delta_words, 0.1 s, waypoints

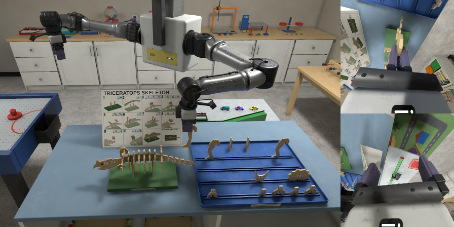R -579 394 1197, 0 100 0, -53 0 85, 94. L 70 552 765, 0 100 1, 5 1 -100, 6. Base. Camera 813, 0 53 84, 100 0 0

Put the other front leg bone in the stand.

R near 1 tipaway 0 L left 69 up 15 near 24 tipaway 0 close 6 B500500500
